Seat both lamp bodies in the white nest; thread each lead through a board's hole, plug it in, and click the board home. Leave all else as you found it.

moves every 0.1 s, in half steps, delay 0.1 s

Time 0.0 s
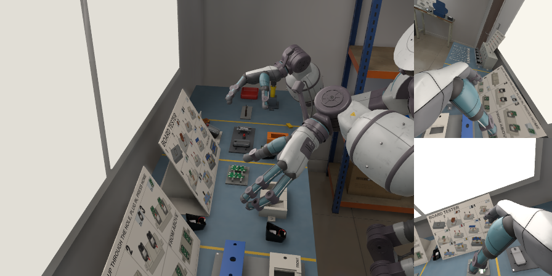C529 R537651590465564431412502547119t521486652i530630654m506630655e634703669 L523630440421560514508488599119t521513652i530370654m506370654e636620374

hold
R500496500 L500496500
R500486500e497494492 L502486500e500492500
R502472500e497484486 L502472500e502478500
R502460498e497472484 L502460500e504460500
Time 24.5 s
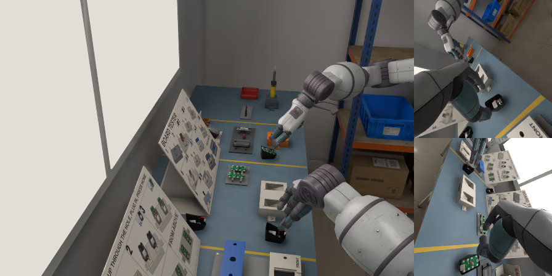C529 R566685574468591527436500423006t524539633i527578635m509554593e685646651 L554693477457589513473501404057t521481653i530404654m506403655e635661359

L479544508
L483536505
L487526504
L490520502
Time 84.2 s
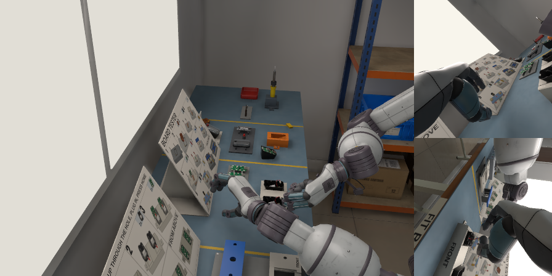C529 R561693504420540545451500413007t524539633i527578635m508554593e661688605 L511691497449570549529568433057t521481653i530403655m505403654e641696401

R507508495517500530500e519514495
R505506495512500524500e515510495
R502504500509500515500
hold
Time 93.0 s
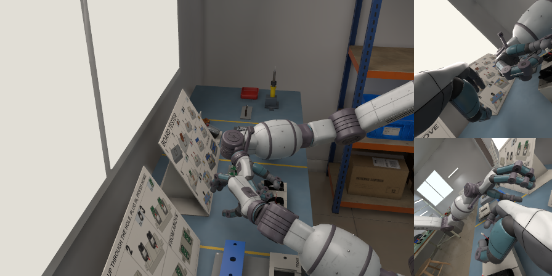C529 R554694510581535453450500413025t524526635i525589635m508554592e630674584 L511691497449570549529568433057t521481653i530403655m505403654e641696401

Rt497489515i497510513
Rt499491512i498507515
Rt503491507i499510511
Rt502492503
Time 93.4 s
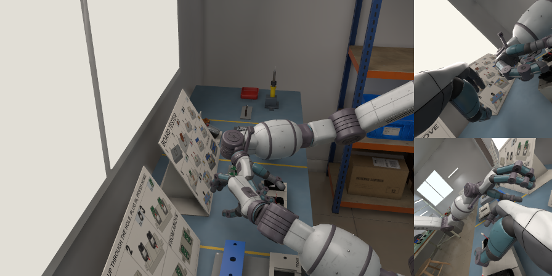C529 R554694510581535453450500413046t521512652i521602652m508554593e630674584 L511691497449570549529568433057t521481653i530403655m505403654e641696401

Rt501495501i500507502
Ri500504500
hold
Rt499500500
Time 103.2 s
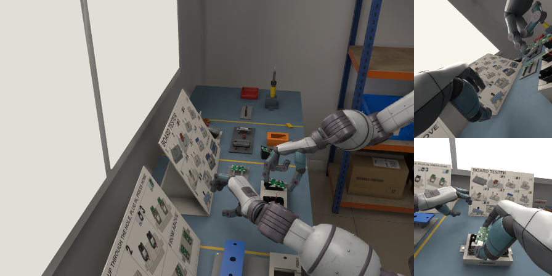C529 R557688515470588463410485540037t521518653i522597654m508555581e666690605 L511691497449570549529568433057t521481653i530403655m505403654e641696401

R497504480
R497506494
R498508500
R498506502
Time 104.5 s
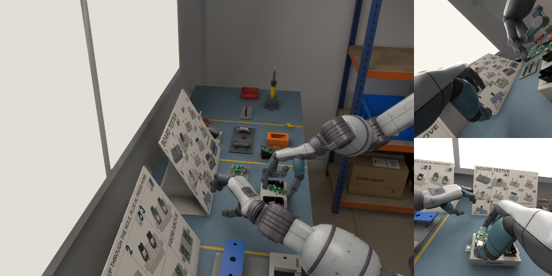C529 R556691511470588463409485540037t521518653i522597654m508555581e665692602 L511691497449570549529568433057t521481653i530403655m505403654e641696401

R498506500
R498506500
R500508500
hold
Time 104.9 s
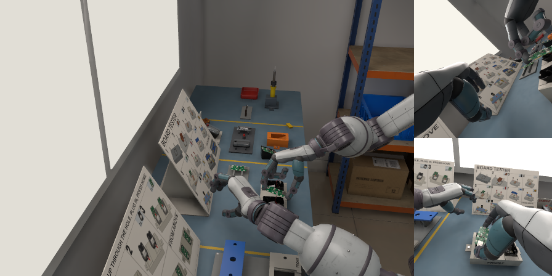C529 R556692511470588463409485540037t521518653i522597654m508555581e666692602 L511691497449570549529568433057t521481653i530403655m505403654e641696401

hold
hold
R496508501503490491500e482482515
R490516500503478481500
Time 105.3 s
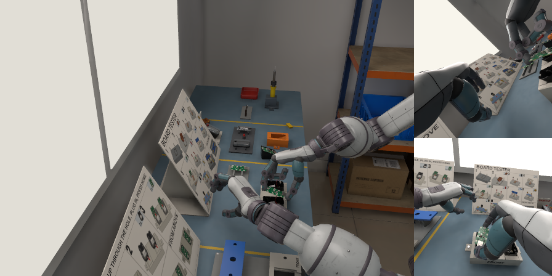C529 R556693511472589463408487538037t521518653i522597654m508555581e665691603 L511691497449570549529568433057t521481653i530403655m505403654e641696401

R484516503502474475500
R483516505500476474500
R481512505498480474500
R481510505498484476500
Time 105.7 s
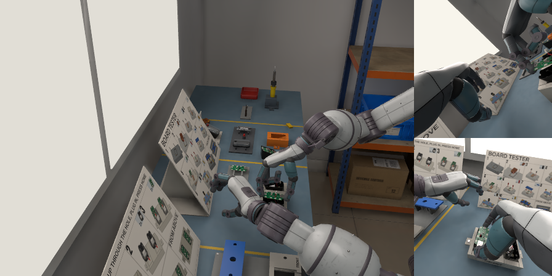C529 R553697512495592461402504522037t522518653i522597654m508555581e657684606 L511691497449570549529568433057t521481653i530403655m505403654e641696401

R485508505500490486500
R490508504500496498500
R502504500502498512500
R514498498504500522500
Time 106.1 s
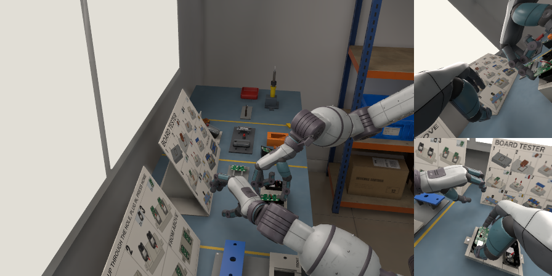C529 R551698512500592461402507517037t522518653i522597654m508555581e656683607 L511691497449570549529568433057t521481653i530403655m505403654e641696401

R520498497504500526500
R519500495502500524500e537512514
R512500496501500516500
hold
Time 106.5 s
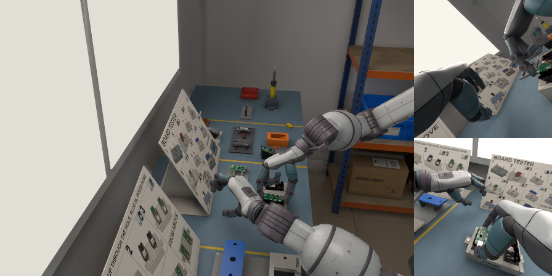C529 R554698512485592463402491517037t522518653i522597654m508555581e662685609 L511691497449570549529568433057t521481653i530403655m505403654e641696401

hold
hold
hold
R500500500
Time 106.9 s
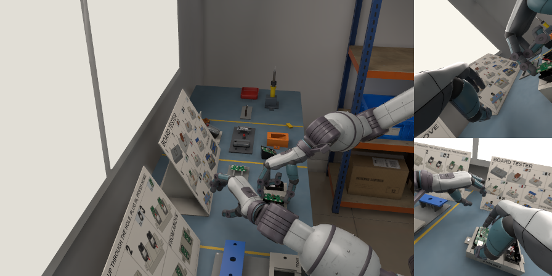C529 R554698512485592463402491517037t522518653i522597654m508555581e663685609 L511691497449570549529568433057t521481653i530403655m505403654e641696401

hold
R500502500500500502500
R500504500501500504500
R502506500501500504500
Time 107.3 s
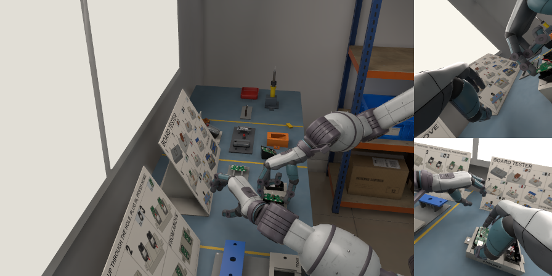C529 R554698512483592463402489517037t522518653i522597654m508555581e663686609 L511691497449570549529568433057t521481653i530403655m505403654e641696401

R502506500499498504500
R500506500499498504500
R500506500499500504500
R500508500
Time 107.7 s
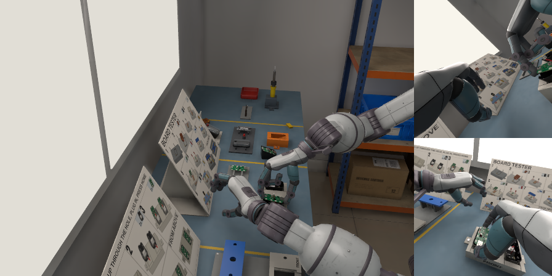C529 R554698512481591462402487516037t522518653i522596654m508555581e665686610 L511691497449570549529568433057t521481653i530403655m505403654e641696401

R500508498500500502500
hold
hold
hold
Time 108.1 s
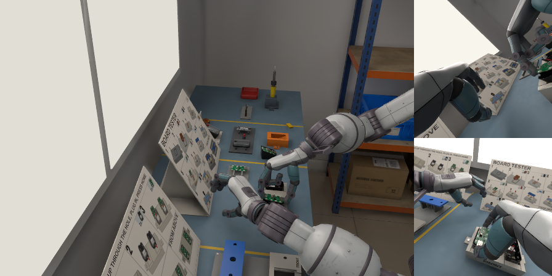C529 R555698512481591462402486516037t522518653i522597654m508555581e665686610 L511691497449570549529568433057t521481653i530403655m505403654e641696401

Rt499506499
Rt498502500i500500501
Rt499495501i499512502m500499503
Rt499480501i500521501m500500507
Rt499474500i500528497m500499510
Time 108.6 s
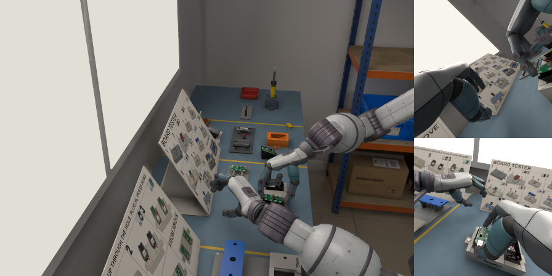C529 R554698512481591462402486516041t522518654i521605656m508555583e665686610 L511691497449570549529568433057t521481653i530403655m505403654e641696401

Rt500478499m500501508
Rt501487498m500500505
Rt500492498
hold
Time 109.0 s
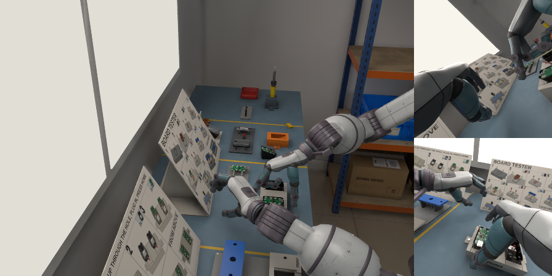C529 R554699511481591463402486516081t522490653i521629653m508555592e666687610 L511691497449570549529568433057t521481653i530403655m505403654e641696401

hold
hold
Rt500499500
hold
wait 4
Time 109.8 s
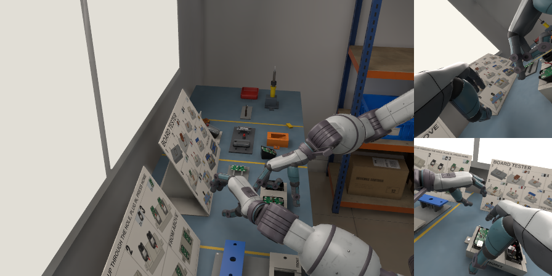C529 R554699511481591463402486516085t521486652i521629653m508554593e666687610 L511691497449570549529568433057t521481653i530403655m505403654e641696401

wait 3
R500494500t500502501i500492502
R500486500t500505502i500489502
R500482500t500508501i500487501
R500484500t500510501i500489500
Rt499510500i500490500
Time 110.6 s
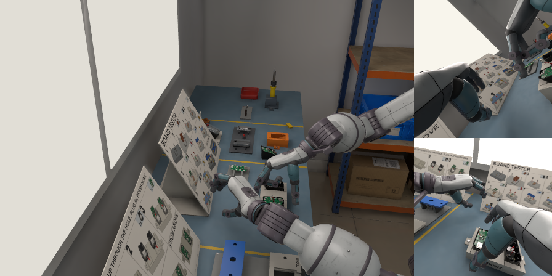C529 R554697511480591463402486516071t522493653i521615655m508554593e665686610 L511691497449570549529568433057t521481653i530403655m505403654e641696401

Rt499510500i500490499
R500500500t500510500i501489493
Rt501510500i502490488
Rt501510496i503491484
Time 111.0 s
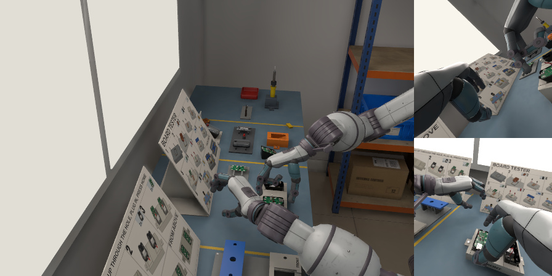C529 R554696511481591463402486516051t521506653i522600650m508554593e664686610 L511691497449570549529568433057t521481653i530403655m505403654e641696401

Rt501510490i502492488
Rt502510484i502491493
Rt501509484i501491498
Rt501509490i501490500
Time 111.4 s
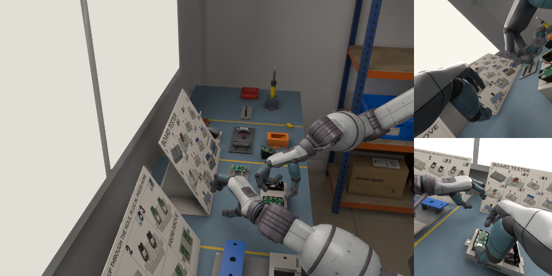C529 R554696511481591463402486516030t524520640i525588635m508554593e664686610 L511691497449570549529568433057t521481653i530403655m505403654e641696401

Rt500509495i500495500
Rt500509499i500495500
Rt500507500i500496500
Rt500507500
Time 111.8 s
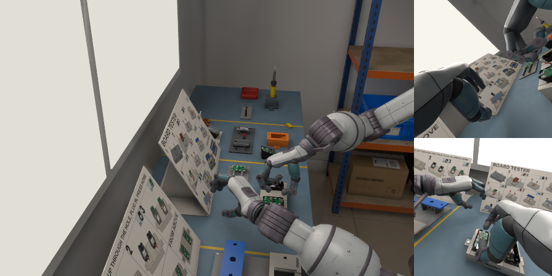C529 R554696511481591463402486516015t524532633i526580635m508554593e664686610 L511691497449570549529568433057t521481653i530403655m505403654e641696401

Rt500501500i500499500
Rt501499499i501497499m500500498
Rt500499500i500499500m500500501
R500494500t500504500m500500501
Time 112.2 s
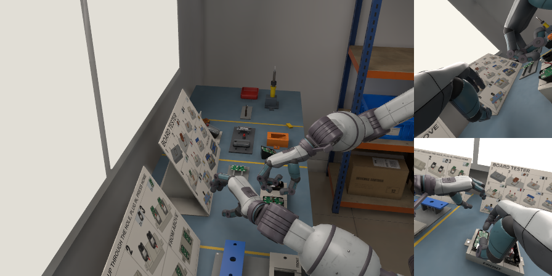C529 R554696511481591463402486516011t524534633i527576635m508554592e664686610 L511691497449570549529568433057t521481653i530403655m505403654e641696401

R500478500i500501500m500500501
R500462500502498502500t500501500i500500499
R502454498509496505500t500501499i500497499m500500497
R501460496517492507500t500501500i500501500m500501500e469474507
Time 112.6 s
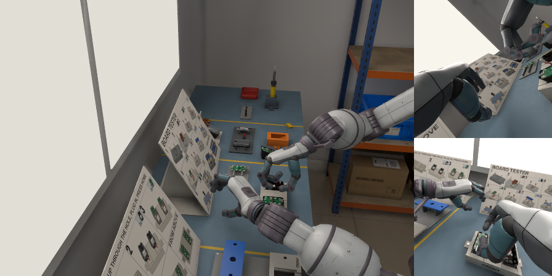C529 R554691511480591464402485515008t524537633i527577635m508554593e661684610 L511691497449570549529568433057t521481653i530403655m505403654e641696401

R503474491524486512500m500500501e469472509
R501486492531484515500
R505494491531482515500t500501500
R503492491531482515500
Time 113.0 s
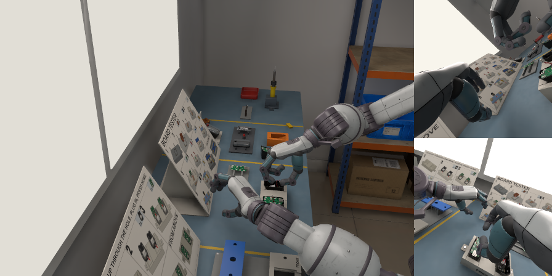C529 R555686511474594479403474502007t524538633i527578635m508554593e656679612 L511692497449570549529568433057t521481653i530403655m505403654e641696401

R503494491531482515500
R503494491531484517500
R505496493531484517500
R505496493531482515500
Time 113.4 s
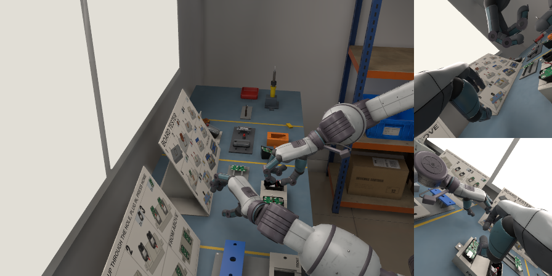C529 R555685510465594497408465483007t524539633i527578635m508554593e652676613 L511691497449570549529568433057t521481653i530403655m505403654e641696401

R505498493531482515500e481476509
R505498491531484515500
R505500491531484515500
R505500491531482515500
